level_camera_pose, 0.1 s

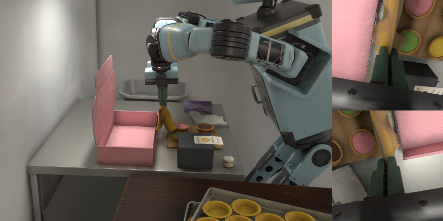R 4 431 1344, 6 99 -12, -100 6 3, 3. L 3 429 1242, 8 99 7, 100 -7 -4, 2. Base. Camera 580, 1 35 94, 100 -3 0
R501608586506599488400506503003 L501607560508599507600493496002 B500500500

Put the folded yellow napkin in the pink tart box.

R496609586506599488400506503002 L496608560507600507600493496001
